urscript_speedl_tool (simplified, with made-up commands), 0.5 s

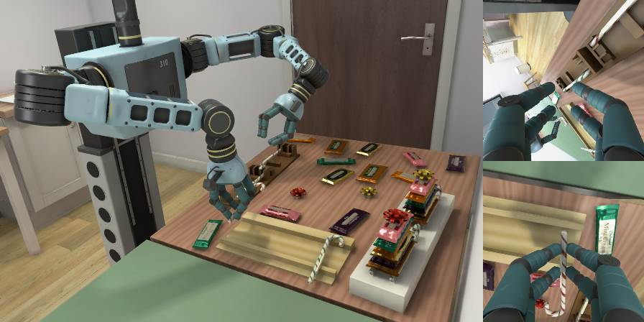R -50 465 775, 11 99 5, -92 9 37, 3, tips 19 -9 131, 19 10 131, -19 10 131, -19 -11 131. L 43 409 1059, -64 69 -34, 73 68 2, 21, tips 19 19 131, 19 -19 131, -19 -19 131, -19 18 131. Base. Camera 544, -3 41 91, 100 8 0

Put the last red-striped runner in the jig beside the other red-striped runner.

right: speedl(in_tool([-0.203, -0.051, -0.059, 0.72, -0.37, -1.17]), a=5)
right: rq_move(255)
right: set_thumb([0.000, 0.000, 0.000])
right: set_index([0.000, 0.000, 0.000])
right: set_middle([0.000, 0.000, 0.000])
right: set_ring([0.000, 0.000, 0.000])
left: speedl(in_tool([-0.094, -0.036, 0.035, 0.53, -0.05, -0.47]), a=5)
left: rq_move(205)
left: set_thumb([0.000, 0.000, 0.000])
left: set_index([0.000, 0.000, 0.000])
left: set_middle([0.000, 0.000, 0.000])
left: set_ring([0.000, 0.000, 0.000])
set_base([0.000, 0.000, 0.000])
